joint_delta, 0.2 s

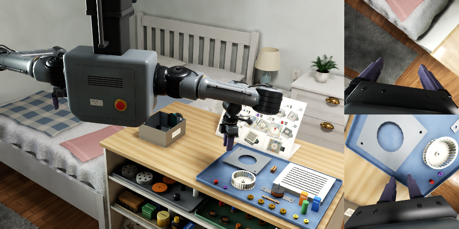R joints 101 103 -119 131 -77 -14 4, 243 -453 119, 1 1 -100, -92 -39 -1, 32. L joints 101 83 -107 128 -84 -3 -46, 331 401 181, 1 0 -100, 0 -100 0, 94. Torso joints 492. Base. Camera -1273 -488 1004, 88 18 -44, 20 -98 2

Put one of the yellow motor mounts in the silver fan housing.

R350588614489546510330500 B500500500
